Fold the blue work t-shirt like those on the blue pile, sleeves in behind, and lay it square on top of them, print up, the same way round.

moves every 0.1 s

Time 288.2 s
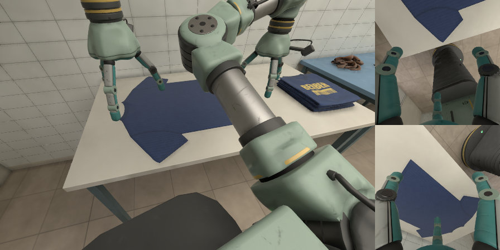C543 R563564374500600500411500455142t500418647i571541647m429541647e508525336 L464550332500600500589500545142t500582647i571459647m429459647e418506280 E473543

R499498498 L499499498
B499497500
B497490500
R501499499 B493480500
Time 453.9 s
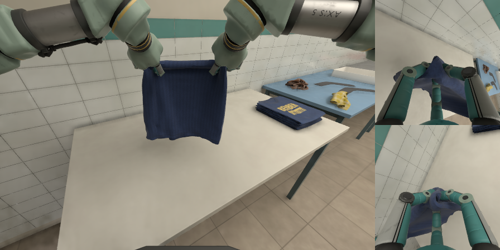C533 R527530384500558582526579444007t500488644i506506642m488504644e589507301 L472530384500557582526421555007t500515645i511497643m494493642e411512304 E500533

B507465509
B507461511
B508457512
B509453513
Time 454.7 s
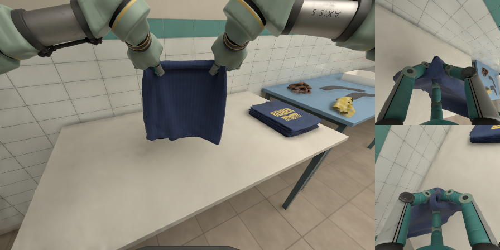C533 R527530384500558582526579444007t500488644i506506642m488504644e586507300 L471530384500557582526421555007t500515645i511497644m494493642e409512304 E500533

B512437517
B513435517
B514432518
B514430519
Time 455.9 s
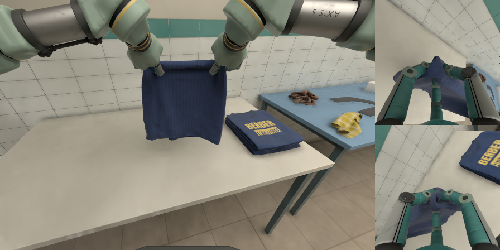C533 R527530384500558582526579444007t500488644i506506641m488504644e585507300 L471530384500557582526421555007t500515645i511497644m494493642e407512304 E500533

B517421521
B516421521
B516422521
B516423521
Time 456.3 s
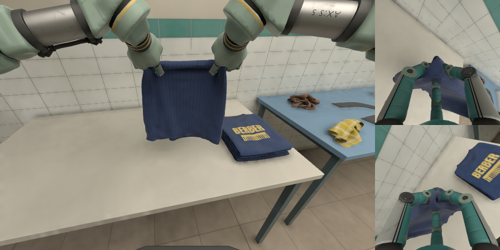C533 R527530384500558582526579444007t500488644i506506641m488504644e585507300 L471530384500557582526421555007t500514645i511497644m495493641e407512303 E500533

B516424521
Lm517514487 B515425520
B515427520
B515429519
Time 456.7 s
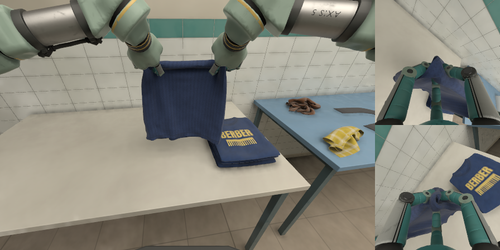C533 R527530384500558582526579444007t500488644i506506641m487504644e585507300 L471530384500557582526421555007t500514645i511497644m495493642e407512304 E500533

B514430519
Li475510483 B513432518
B513435517
B512439516
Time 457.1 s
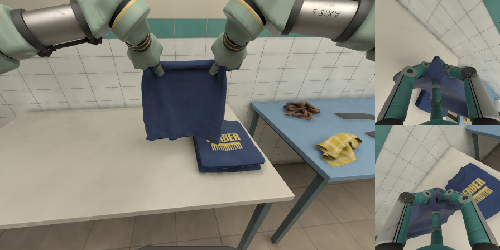C533 R527530384500558582526579444007t500488644i506506641m487504644e585507300 L471530384500557582526421555007t500514645i511498644m495493642e407512303 E500533

R499498499 B512441516
B511444515
B511447514
B510451513
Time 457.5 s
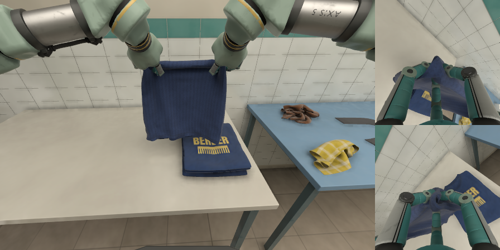C533 R527530384500558582526579444007t500488644i506506641m487504645e586507300 L471530384500557582526421555007t500514645i511498644m495493642e408512303 E500533

B509455512
B508459511
Rm526489482 B507463510
B506466509
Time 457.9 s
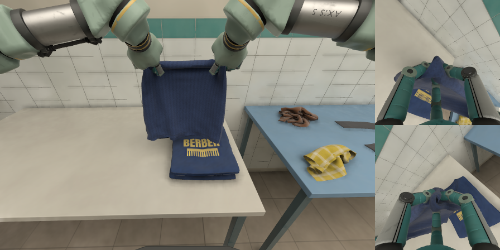C533 R527530384500558582526579444006t500488644i506506641m487504645e586507301 L471530384500557582526421555007t500514645i511498644m495493642e409512303 E500533

B505471508
Ri483487487 B505475507
B504479506
B503483505
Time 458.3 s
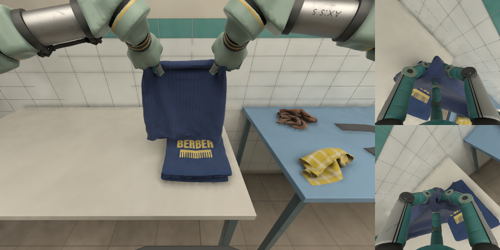C533 R527530384500558582526579444006t500488644i506506641m487504645e587507301 L471530384500557582526421555007t500514645i511498644m495493642e409512303 E500533

B502488503
B502493502
hold
hold
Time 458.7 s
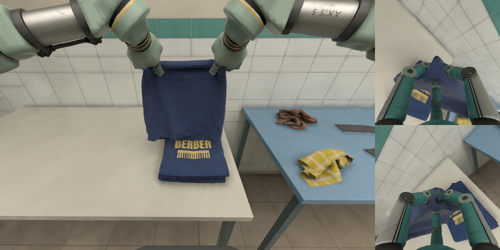C533 R527530384500558582526579444006t500488644i506506641m487504645e588507301 L471530384500557582526421555007t500514645i511498644m495493642e410512303 E500533

hold
hold
hold
hold
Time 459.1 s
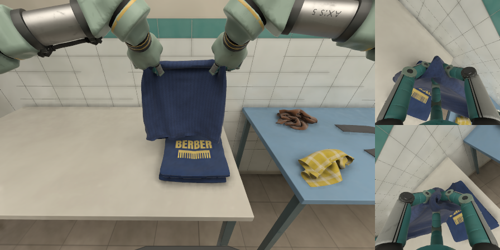C533 R527530384500558582526579444006t500488644i506506641m487504645e588507301 L471530384500557582526421555007t500514645i511498644m495493642e411512303 E500533

hold
hold
hold
hold
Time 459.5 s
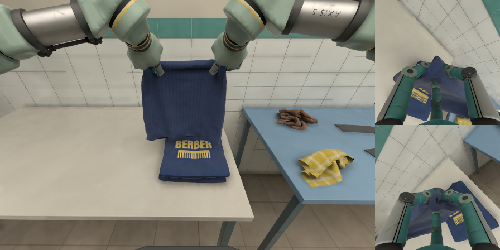C533 R527530384500558582526579444006t500488644i506506641m487504645e588507301 L471530384500557582526421555007t500514645i511498644m495493641e411512303 E500533

hold
hold
hold
hold
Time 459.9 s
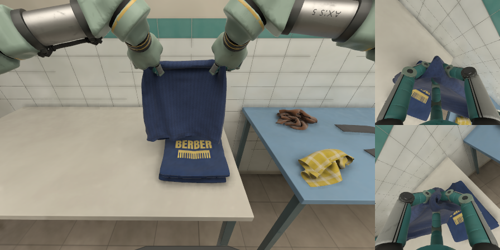C533 R527530384500558582526579444006t500488644i506506641m487504645e588507301 L471530384500557582526421555007t500514645i511498644m495493641e411512303 E500533

hold
hold
hold
hold
